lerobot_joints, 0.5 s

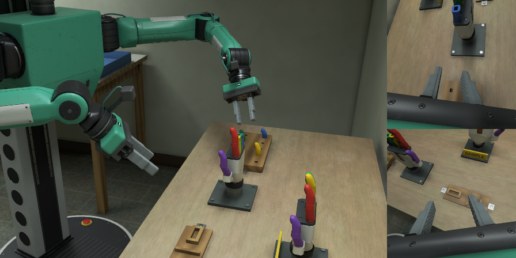R joints 86 65 -83 105 -86 49 -6, 662 -280 1007, 50 49 -71, 70 -71 0, 58. L joints 92 53 -98 101 -87 40 -37, 683 184 954, 43 -54 -72, -90 -23 -37, 34. Torso joints 581. Base. Camera 1161 -931 1431, -47 79 -39, 86 51 1
{"right_j1.pos": 86.3, "right_j2.pos": 65.0, "right_j3.pos": -82.9, "right_j4.pos": 104.9, "right_j5.pos": -86.3, "right_j6.pos": 49.2, "right_j7.pos": -6.0, "right_grip.pos": 53, "left_j1.pos": 92.2, "left_j2.pos": 52.7, "left_j3.pos": -98.0, "left_j4.pos": 100.8, "left_j5.pos": -86.7, "left_j6.pos": 39.9, "left_j7.pos": -37.2, "left_grip.pos": 30, "t1.pos": 581.1, "forward.pos": 0.0, "left.pos": 0.0, "turn_left.pos": 0.0}

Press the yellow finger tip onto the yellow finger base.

{"right_j1.pos": 86.2, "right_j2.pos": 64.9, "right_j3.pos": -83.0, "right_j4.pos": 104.8, "right_j5.pos": -86.4, "right_j6.pos": 49.1, "right_j7.pos": -6.1, "right_grip.pos": 53, "left_j1.pos": 83.0, "left_j2.pos": 57.3, "left_j3.pos": -98.4, "left_j4.pos": 95.0, "left_j5.pos": -79.9, "left_j6.pos": 34.5, "left_j7.pos": -54.3, "left_grip.pos": 30, "t1.pos": 582.0, "forward.pos": 0.0, "left.pos": -0.1, "turn_left.pos": 0.0}
